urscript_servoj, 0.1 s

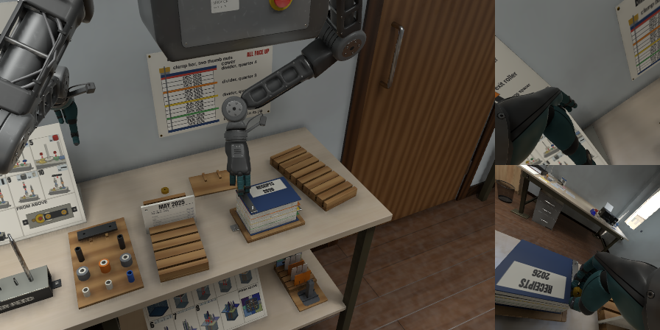R joints 25 30 -98 95 65 -61 -95, 86 -56 113, 0 2 -100, -95 31 0, 17, tips 15 31 124, 24 61 124, 6 65 125, -10 41 59. L joints -54 35 13 134 18 -45 22, 283 347 295, 0 0 -100, -100 0 0, 96, tips 15 12 123, 21 -106 124, 4 -106 125, -13 -107 122. Torso joints 681. Base. Camera -777 295 915, 73 -31 -61, -39 -92 0
servoj([0.4302, 0.5168, -1.7026, 1.6649, 1.1285, -1.0592, -1.6592]) # right
rq_move(209) # right
set_thumb([0.015, 0.031, 0.124]) # right
set_index([0.024, 0.061, 0.124]) # right
set_middle([0.006, 0.065, 0.125]) # right
set_ring([-0.010, 0.041, 0.059]) # right
servoj([-0.9403, 0.6043, 0.2321, 2.3463, 0.3191, -0.7878, 0.3790]) # left
rq_move(0) # left
set_thumb([0.015, 0.012, 0.123]) # left
set_index([0.021, -0.106, 0.124]) # left
set_middle([0.004, -0.106, 0.125]) # left
set_ring([-0.013, -0.107, 0.122]) # left
set_torso([0.681])
set_base([0.000, 0.000, 0.0000])

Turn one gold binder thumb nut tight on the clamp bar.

servoj([0.2788, 0.6607, -1.5762, 1.7550, 1.0078, -0.7839, -1.3048]) # right
rq_move(248) # right
set_thumb([0.015, 0.038, 0.122]) # right
set_index([0.023, 0.060, 0.124]) # right
set_middle([0.006, 0.059, 0.124]) # right
set_ring([-0.010, 0.041, 0.057]) # right
servoj([-0.9386, 0.6040, 0.2313, 2.3460, 0.3171, -0.7893, 0.3794]) # left
set_base([0.000, 0.000, -0.0001])
